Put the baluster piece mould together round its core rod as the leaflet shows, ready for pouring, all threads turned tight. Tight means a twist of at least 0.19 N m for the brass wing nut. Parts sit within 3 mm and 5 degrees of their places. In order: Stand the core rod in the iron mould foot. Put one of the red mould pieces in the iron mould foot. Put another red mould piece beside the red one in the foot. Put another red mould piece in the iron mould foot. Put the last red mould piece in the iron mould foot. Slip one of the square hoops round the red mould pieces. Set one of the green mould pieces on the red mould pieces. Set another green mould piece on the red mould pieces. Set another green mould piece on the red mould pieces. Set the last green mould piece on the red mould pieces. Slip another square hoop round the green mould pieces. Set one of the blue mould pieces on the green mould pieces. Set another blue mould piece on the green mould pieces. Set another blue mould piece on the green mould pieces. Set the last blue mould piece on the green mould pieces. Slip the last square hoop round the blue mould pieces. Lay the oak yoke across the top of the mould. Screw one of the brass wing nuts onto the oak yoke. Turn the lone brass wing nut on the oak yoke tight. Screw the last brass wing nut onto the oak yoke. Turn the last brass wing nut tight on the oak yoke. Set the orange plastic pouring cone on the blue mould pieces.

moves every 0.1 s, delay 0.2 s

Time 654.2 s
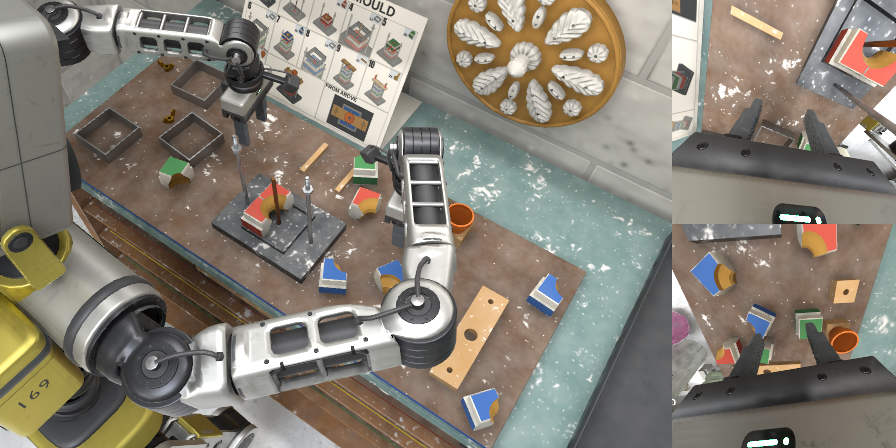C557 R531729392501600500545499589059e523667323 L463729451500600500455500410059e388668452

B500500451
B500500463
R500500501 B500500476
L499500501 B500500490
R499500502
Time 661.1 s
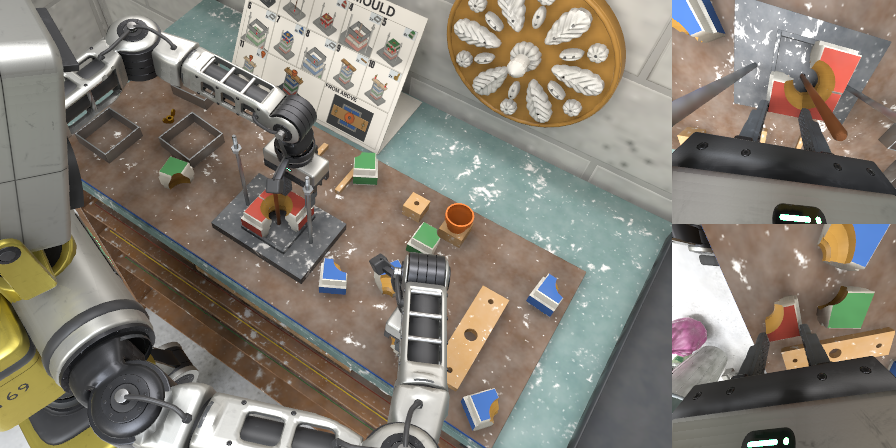C557 R530746351501600500558500582044e515674283 L482739419500600499419500558044e417675450

hold
L500501500500500500510
L500501500500500500508
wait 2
R499496499 L500497501
R498491499 L500491502
R489482498 L496482511500499500500
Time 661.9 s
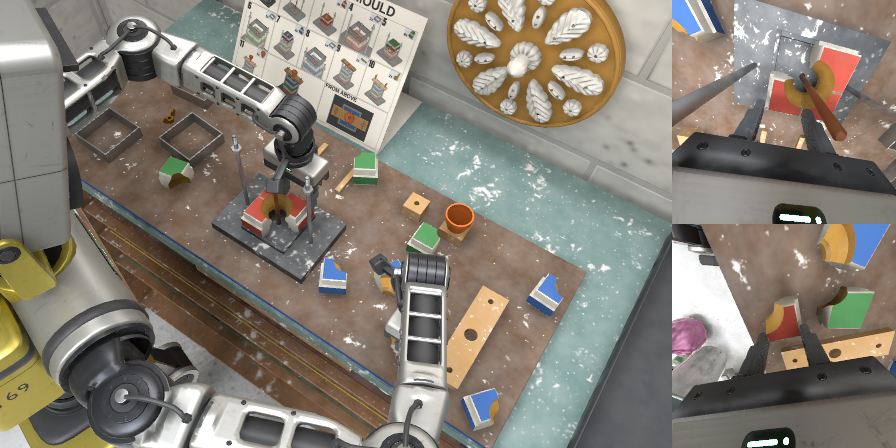C557 R530746351501600500558500582044e515674283 L482740419500600500419500558052e418675450

R474473495 L489475526499497499500
R459473493500507500500 L481479540496489496540
R446483494500519500500 L474492549491476493540
R442491500500529501500e499492503 L471502549487468491540
R444493506500536501500e503491514 L472504541485465492520e440509515
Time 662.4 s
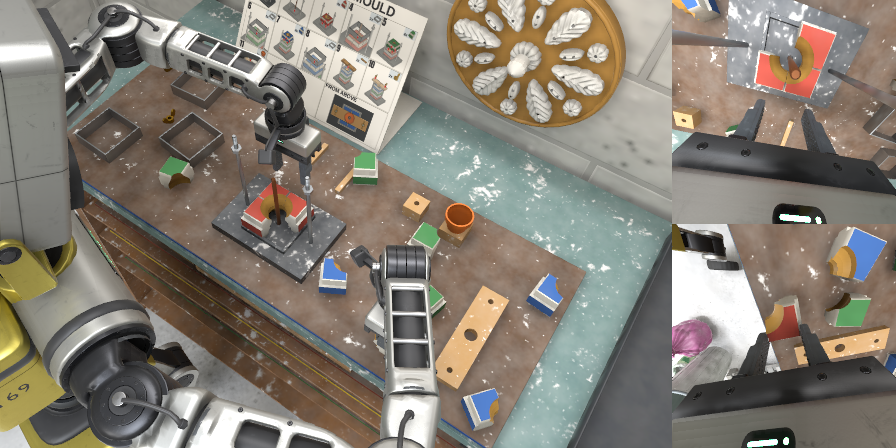C557 R519735349501600500561499579044e513670278 L478730430503600497414504552060e408671455

R448493512500541501500e506493524 L472503534484466493500
R453494520500543501500e507491538 L472503529483467495500
R457494528500545501500e506489548 L471504527481468496500
R462493538500546500500e503489558 L467503526478467497500
R466493547500546500500e498489564 L459503525475466498500
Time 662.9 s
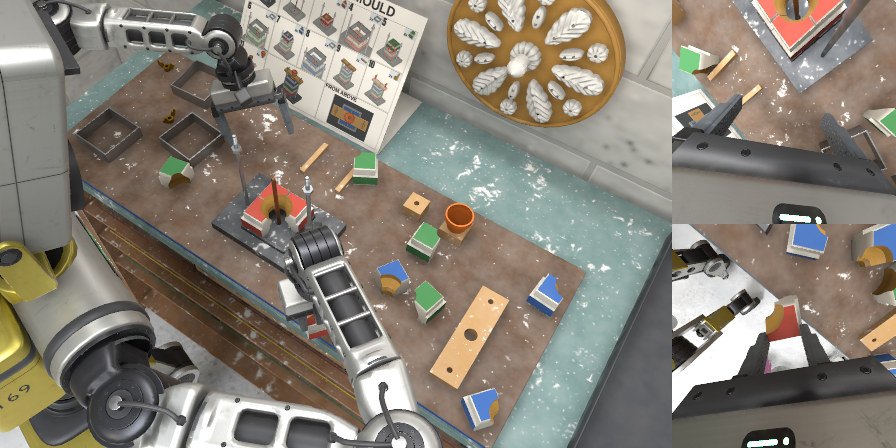C557 R490731354500600500598500522044e515666288 L462732452525594477404522486110e376677464

R472493555500541500500e491490566 L451504524475469499500
R480493559501533500500e485494562 L446504522477474500500
R487497560501520500500e482498555 L447512517485484501500
R492502558 L452521511494495501500
R496512545 L468523506
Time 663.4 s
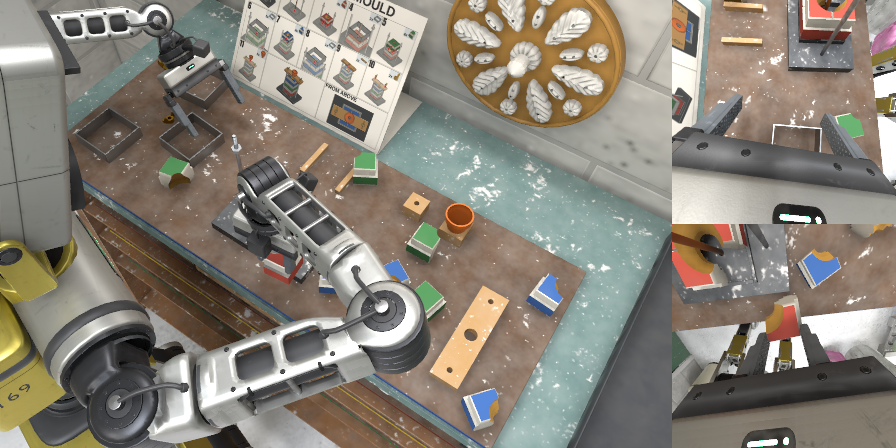C557 R473727381500600499585499447044e512661322 L438733466547578460431504428110e347680459

R499522528 L484519503
R502522513 L495511500
R502514505
R501506501
hold
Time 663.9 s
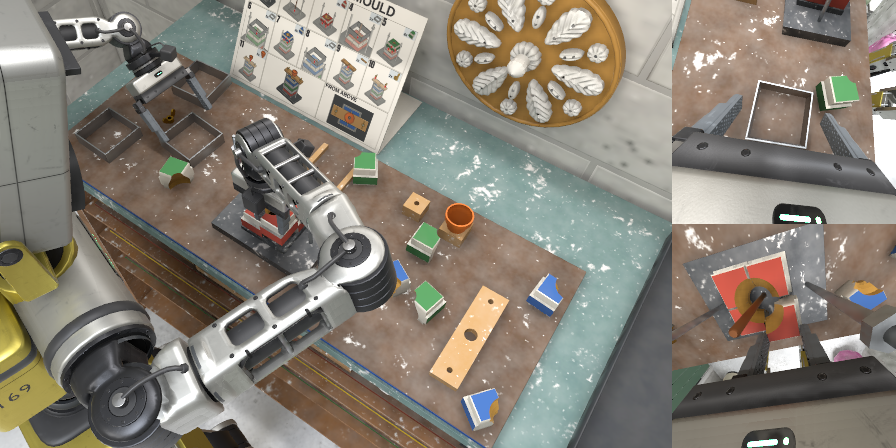C557 R470735402500600499581500442044e505666341 L423743470548577458434500424110e339680455

hold
R500501501 L500508500500500499500
R499503503 L500517500501499499500
R499504503 L499521500
R500505501 L499521499
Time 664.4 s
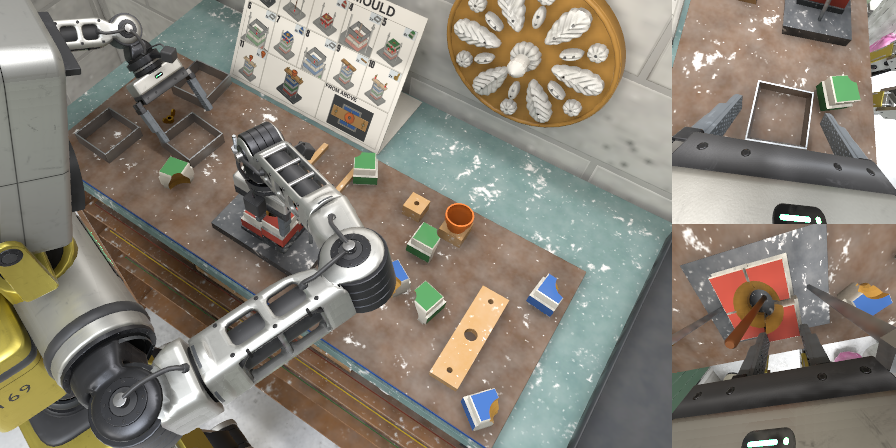C557 R471736403500600500581500442044e505667341 L423744470549576458434500425110e339681455

R500505500501500500500 L500516500
R500505500 L500510500
R500503500 L500504500
hold
hold
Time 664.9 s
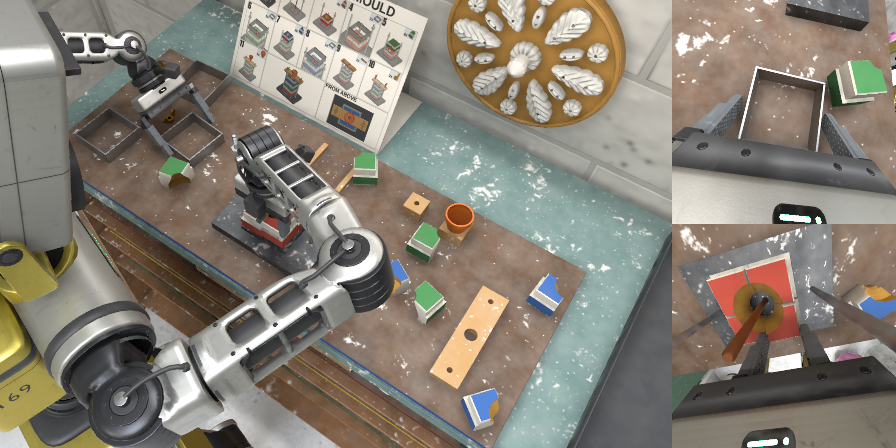C557 R470739403500600500581500442044e505668342 L423754469549577459435501424110e341682456

L500500500500500500475
hold
hold
hold
hold
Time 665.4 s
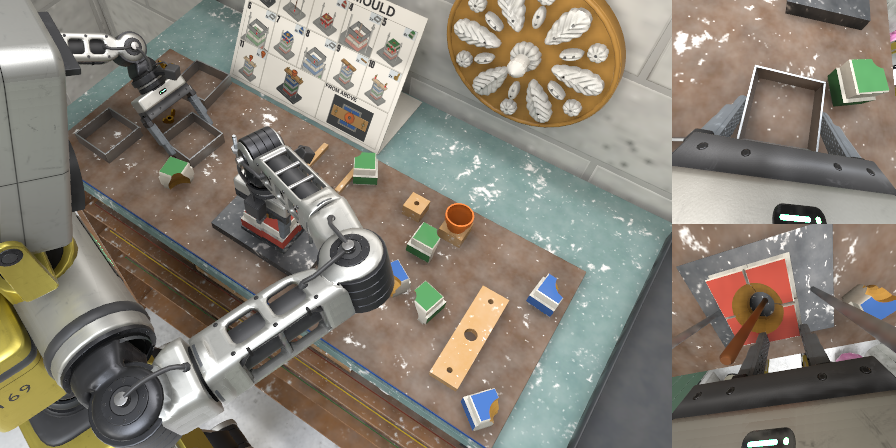C557 R470739403500600500581500442044e505668342 L423754469549577459435501424097e341683456

hold
R500500500500500500510
R500500500500500500508
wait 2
R500497499 L500496500
R500491498 L501490500
R503483490 L503476497500501500500
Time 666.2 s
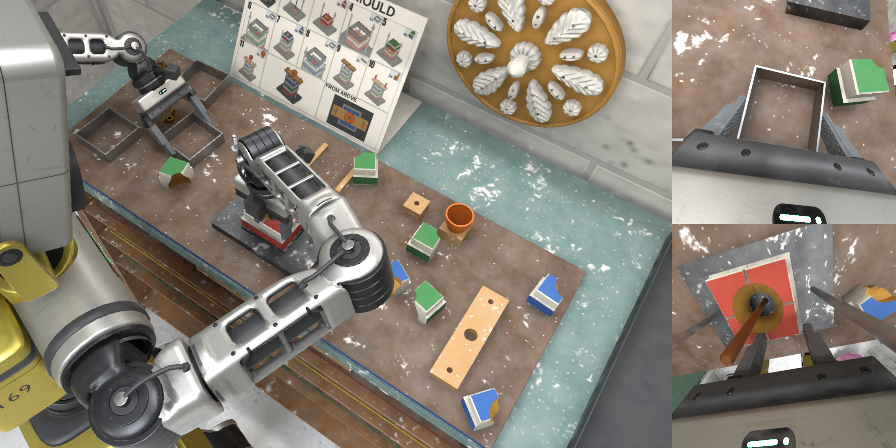C557 R470739403500600500581500442052e505668342 L423754469549577459435501424097e341683456

R507474476 L506459493501504500500
R515476463501500499507 L512448487503507501500
R527488456503500498500 L519446481505511502500
R540498460504500497500 L523448476505516503500
R552501472505500496500 L525449474505519503500e529491514
